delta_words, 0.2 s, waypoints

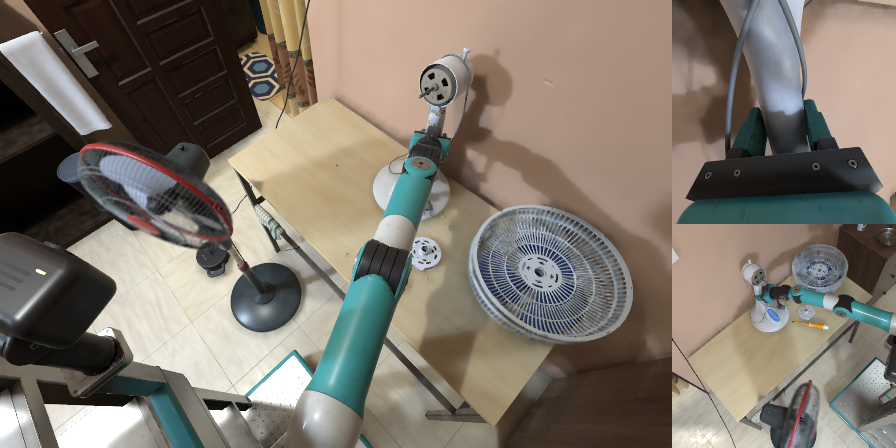R 230 663 665, 32 47 82, -93 0 36, 47. Camera 1589, -5 86 51, 100 6 0

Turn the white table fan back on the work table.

R left 2 up 6 tipaway 0 close 39
